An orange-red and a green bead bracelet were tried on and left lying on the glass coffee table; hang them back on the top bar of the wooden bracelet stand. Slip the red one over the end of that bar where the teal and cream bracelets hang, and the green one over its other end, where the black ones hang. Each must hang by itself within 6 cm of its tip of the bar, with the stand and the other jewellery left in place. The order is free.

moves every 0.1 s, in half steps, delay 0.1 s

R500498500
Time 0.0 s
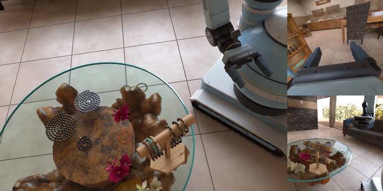C555 R577665373537507407407497463094e536556458

R488502508502502500500
R471508523504506502500
R447518544508510504500
R426530560512514504500
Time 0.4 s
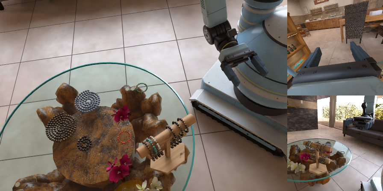C555 R571667378533510406406497467094e534555462

R412542569516518504500
R406552575520520503500e481502539
R404558577520522503500
R406562575522526503500
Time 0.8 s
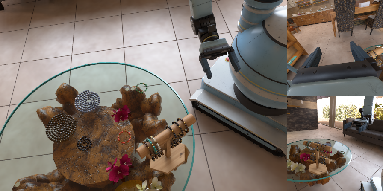C555 R548680396516525405401498483094e529556471

R406566575524526503500
R408568575524526501500
R406570575526528501500e478520517
R408572571526528499500e482520509
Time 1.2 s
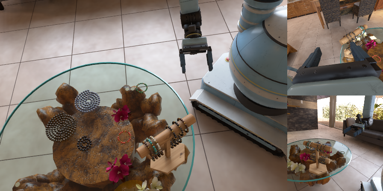C555 R530693410499540408400499500094e524559477

R410574569526528497500
R410578571526530497500
R412578569526528495500
R414582567524528493500
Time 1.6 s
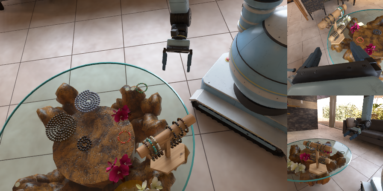C555 R508713427481558421403500523094e519566480

R414584567524528493500
R416584564524526493500
R416586563522526493500
R418590558520526491500
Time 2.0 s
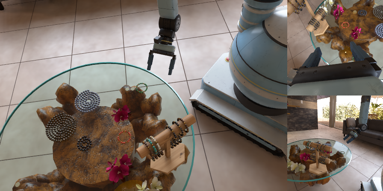C555 R490732441471571436409500541094e512577481

R422594556518524491500e470568491
R425594550518522491500
R431592542516518494500
R441586534510512494500
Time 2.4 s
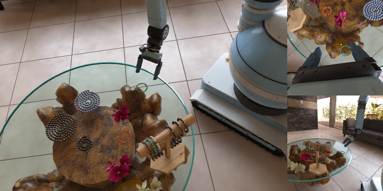C555 R476750451468579448415500553094e505593481

R457572523506508496500
R470554513
R484532504
hold
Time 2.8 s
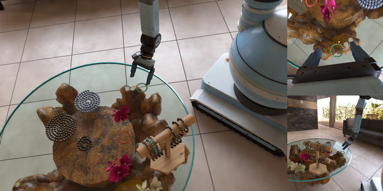C555 R468763455467581451417500556094e501605483

R500498498
hold
hold
hold
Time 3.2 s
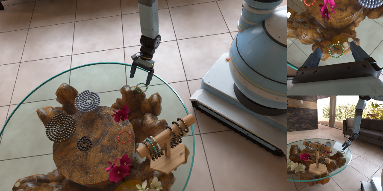C555 R468763454467581451417500556094e501605482

hold
R502494500
hold
hold
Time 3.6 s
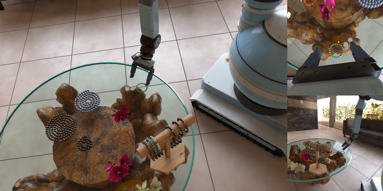C555 R469763454467581451417500556094e501605482

hold
hold
hold
hold
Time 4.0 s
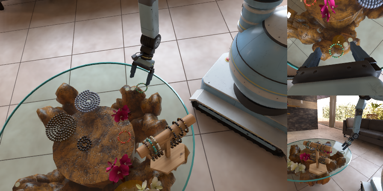C555 R469763454467581451417500556094e501605482

R500512496
R500526494
R500542494
R500548494
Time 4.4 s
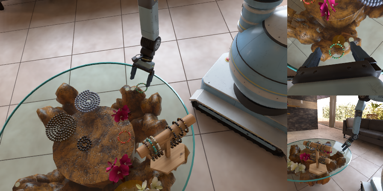C555 R468770453467581451417500556094e500610481

R500546496
R500538498
R500530500
R500520498
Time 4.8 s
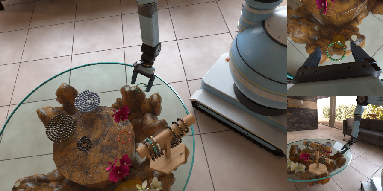C555 R468778453467581451417500556094e499619481

hold
R500498500
hold
hold
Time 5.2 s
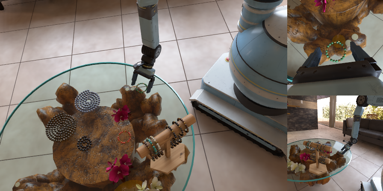C555 R468779453467581451417500556094e499620481

hold
hold
R500496498500500500469
hold
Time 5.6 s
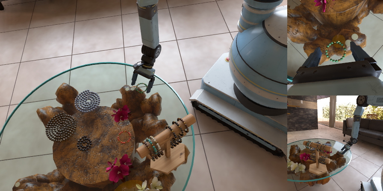C555 R468779453467581451417500556094e499620480

R500498500
hold
hold
hold
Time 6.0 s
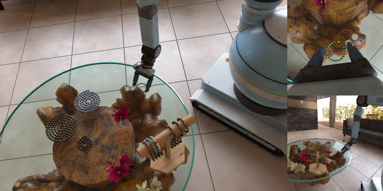C555 R468779453467581451417500556068e499620480

hold
hold
R502496500500500500496
hold
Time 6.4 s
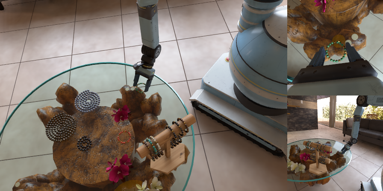C555 R468779453467581451417500556067e499620480

R500498500
hold
hold
hold
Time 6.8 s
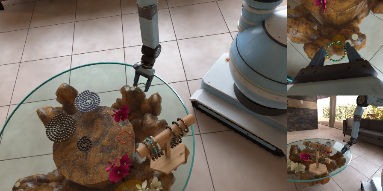C555 R468779453467581451417500556067e499620480

hold
R504478496
R508456492500498502500
R519438481502488508500
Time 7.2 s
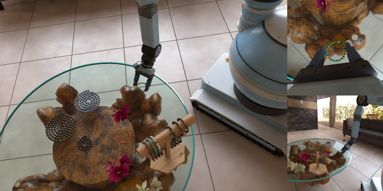C555 R469773452467581451416499555067e500616480

R533430471506476514500
R549426459509464522500
R559426448511456528500
R564430442511452532500
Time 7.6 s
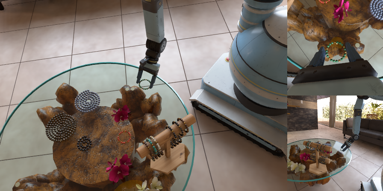C555 R479759444467579448407483533067e507602466

R566436440511452536500
R568444440511450536500
R568448440513450538500
R566452440513450538500
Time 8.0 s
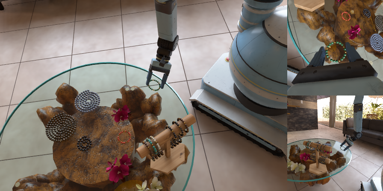C555 R495745430467574442412453491067e519594445

R566456440511450540500
R564458440511452540500e577488406
R564460440513452542500
R564462438513452544500
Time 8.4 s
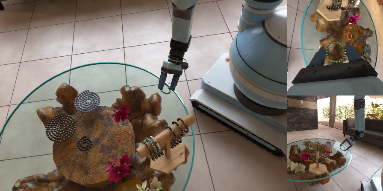C555 R507738418467570437435435461067e537590425

R564464438511452544500
R562464436511454544500
R562466434511454544500
R562466432511456544500
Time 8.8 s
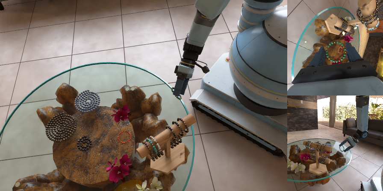C555 R521730405469566431477425439067e557588409

R560468428509456546500e616500437
R558468422509458546500e620500440
R556470418509462542500e617498453
R544474423507468536500
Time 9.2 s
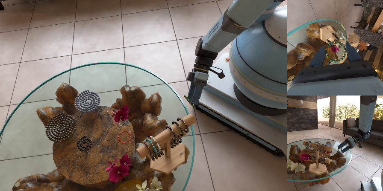C555 R534724388470561426522429433067e582587398

R532480429507474530500
R516488443505484520500
R507492458500492510500
R499496478
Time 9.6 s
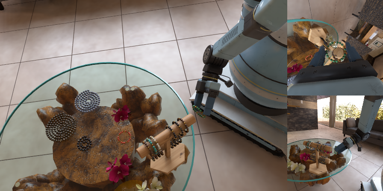C555 R538721376471558424542436435067e595586394

hold
R500498498500500500500
hold
hold
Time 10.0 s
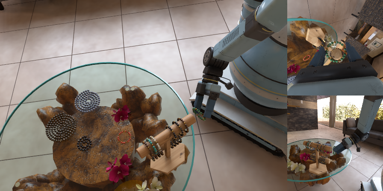C555 R538721375471558424542436435067e595586394

hold
hold
hold
R490498496
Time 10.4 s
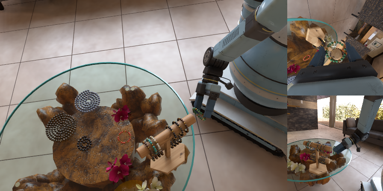C555 R538721375471558424542436435067e595586394

R480498491500498500500
R472498485
R469498481
R467498481
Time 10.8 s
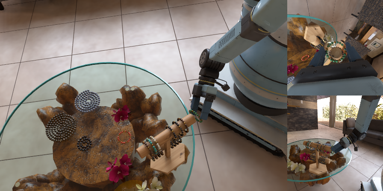C555 R533721372472558424543436436067e592587395

R469498481
R478500485
R486500490
R492500496
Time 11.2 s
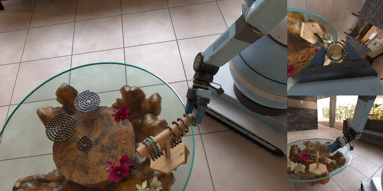C555 R527722368472558424543436436067e589587395

hold
hold
hold
R502496500500500500528
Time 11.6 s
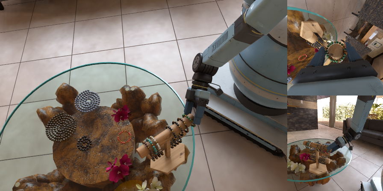C555 R527722368472558424543436436067e589588395

hold
R500498500
hold
hold
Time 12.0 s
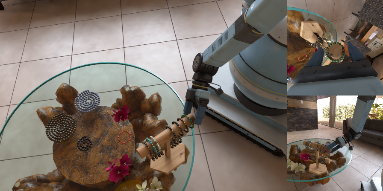C555 R527722368472558424543436436092e589588395

hold
hold
hold
hold
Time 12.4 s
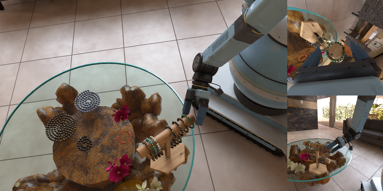C555 R527722368472558424543436436094e589588395

hold
hold
hold
hold
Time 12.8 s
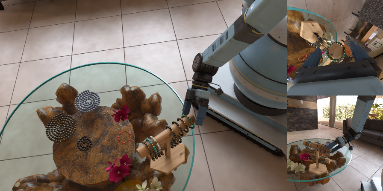C555 R527722368472558424543436436094e589588395

R515498518
R529498541500502498500
R528500571498508490500e488500504
R517502596493516478500e454502513
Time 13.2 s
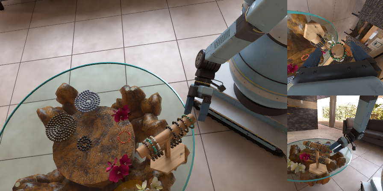C555 R531722377472558424539435435094e588587396

R493506608489526466500e413500531
R469510605487534456500e383500547
R443516590485538450500e370504560
R426522568482540448500
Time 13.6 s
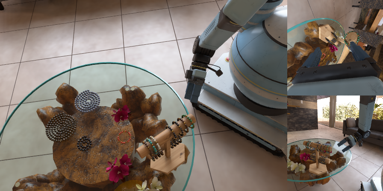C555 R526724398471560425502422437094e566587404

R411526541485540450500
R405528519485540450500
R402528499485540450500
R402530485485542450500e424512562
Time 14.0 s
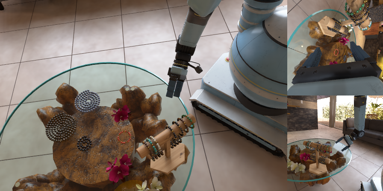C555 R505731403472562427455424453094e542588420

R405530473485542450500e436518556
R407532469485542450500
R409534465485542452500
R409538463485544452500
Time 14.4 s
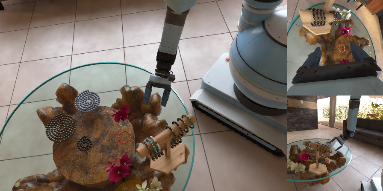C555 R485739397472564428419444482094e528593433

R409542459485544454500
R411546459485542454500
R413552459485542454500e447572548
R413558461487540456500
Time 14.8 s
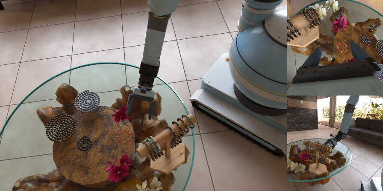C555 R465749388472566430404475515094e516606445

R423562464489536462500
R433562474489530470500
R455554481493518482500
R472544489498508492500
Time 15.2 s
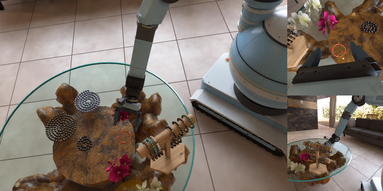C555 R450763382472567431407499537094e508625453

R490522492
hold
R500496500
hold
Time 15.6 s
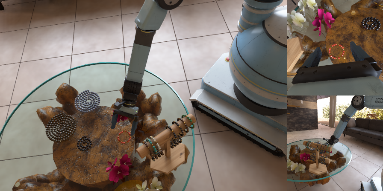C555 R449766381472567432407500538094e508629454

hold
hold
hold
hold
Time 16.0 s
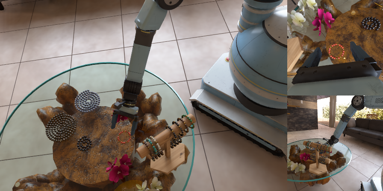C555 R449766381472567432407500538094e508629454

R498514492
R498532484
R498544486
R498542490498502500500
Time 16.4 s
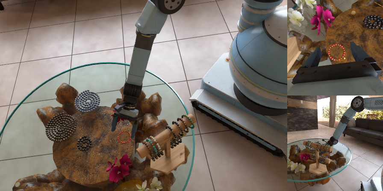C555 R448773378472567431407500538094e508636453

R500536494
R500526496
R500512500
hold
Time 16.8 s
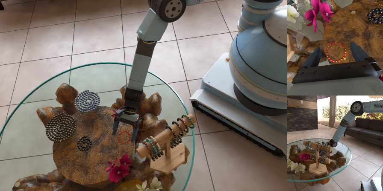C555 R448778378472567431408500538094e508642453

hold
R502498500500500500469
hold
hold
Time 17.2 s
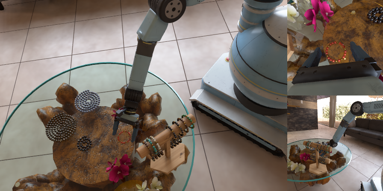C555 R448778378471567431408500538087e508642453

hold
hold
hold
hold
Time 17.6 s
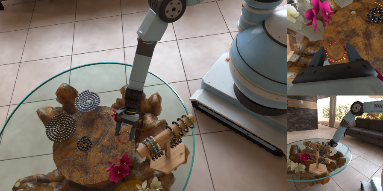C555 R448778378472567431408500538067e508642453

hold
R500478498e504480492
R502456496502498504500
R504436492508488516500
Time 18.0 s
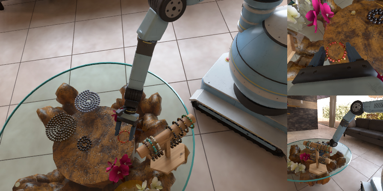C555 R448774377471567431407499538068e509638451

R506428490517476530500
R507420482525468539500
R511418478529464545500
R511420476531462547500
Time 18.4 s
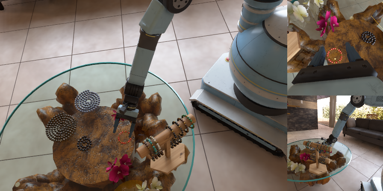C555 R450758374467569435406469514063e516620439

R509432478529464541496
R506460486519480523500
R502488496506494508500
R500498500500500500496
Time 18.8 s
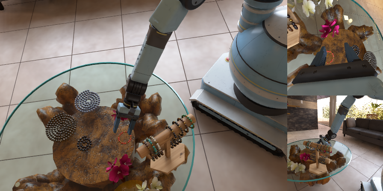C555 R451749372464571439413450494055e525612430

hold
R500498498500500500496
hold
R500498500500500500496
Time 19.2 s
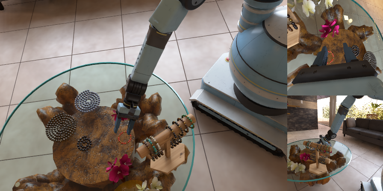C555 R451749371464571439413451494051e525612430

hold
R500496500500500500540
R502496500500500500540
R502498500500500500540
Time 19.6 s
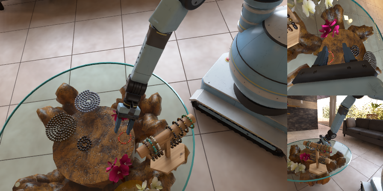C555 R452749371464571439413451494059e525612430

R500498500500500500540
hold
hold
hold
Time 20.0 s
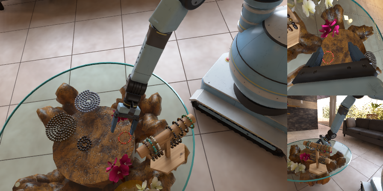C555 R451749371464571439413451494094e525612430

hold
hold
hold
R500508510494508490500
R499518522485516480500
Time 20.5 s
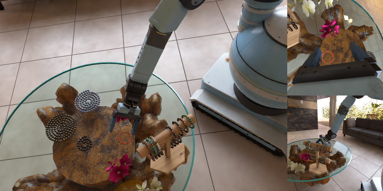C555 R452750372465571439412453496094e523612431

R497532532479526469500
R499540528473532459500
R495546526473534457500
R495546520475530459500
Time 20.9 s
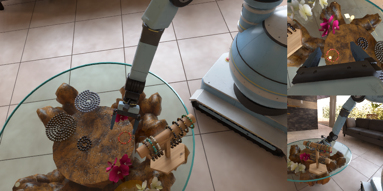C555 R451757378469569434405476520094e512620447

R496540512481522469500
R498532508489514478500
R500516502496506490500
R500506502
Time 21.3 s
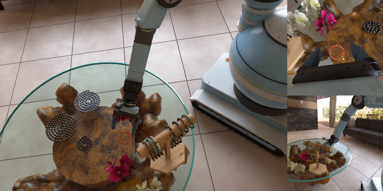C555 R450765380473567431407500535094e507629455

hold
hold
hold
hold
hold
